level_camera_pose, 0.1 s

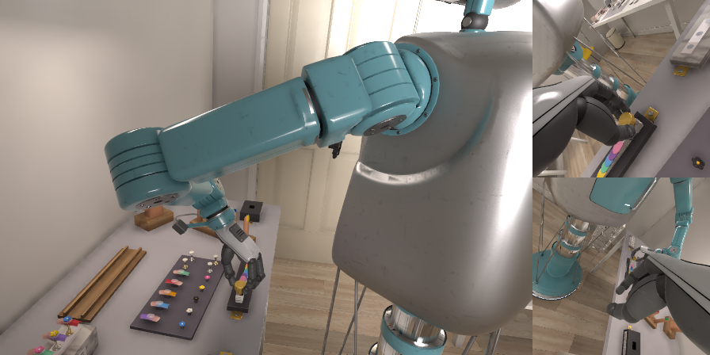R 239 268 993, 0 100 0, -37 0 -93, 10, tips 15 29 124, 15 65 125, 6 43 74. L -23 473 599, 1 100 0, -91 1 41, 18, tips 15 -30 124, 24 -64 125, 7 -63 125. Base. Camera 532, 3 35 94, 100 -7 0
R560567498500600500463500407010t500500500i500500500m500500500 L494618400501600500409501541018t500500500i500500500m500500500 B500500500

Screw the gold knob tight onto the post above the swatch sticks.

Rt499500500i500501500m500500499 L494618400500600500417500556003t502474490i498513496m499512495
